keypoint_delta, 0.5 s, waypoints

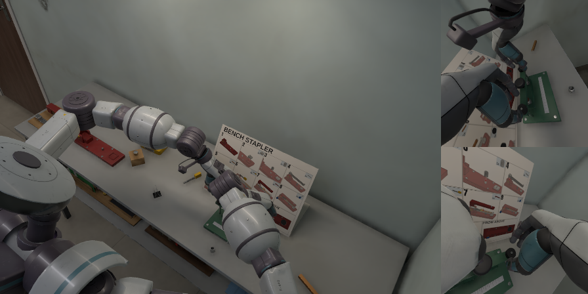R 144 1123 762, 0 100 -1, 99 0 14, 38, tips 21 29 153, 34 87 154, 9 87 154. L 18 1104 856, 1 100 1, -96 0 28, 34, tips 22 -31 153, 34 -86 155, 9 -86 154. Base. Camera 1250, 1 71 71, 100 -1 0

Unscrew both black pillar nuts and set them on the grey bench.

R500514499495499502505499502t500500500i500500500m500500500 L499509502522500532477500461t500501500i500499500m500499500 B500500500
